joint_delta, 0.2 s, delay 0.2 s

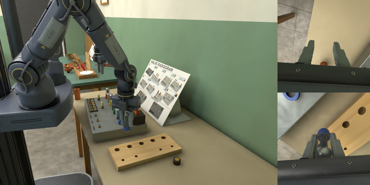R joints 14 37 5 114 -45 33 -32, 415 -256 110, 1 0 -100, 88 -48 1, 26. L joints 35 20 0 114 -27 38 8, 342 420 162, 0 0 -100, 39 -92 0, 39. Torso joints 584. Base. Camera 292 -1012 538, 21 91 -35, 97 -22 1

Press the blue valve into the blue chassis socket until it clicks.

R348528505516511518657491 B500500500
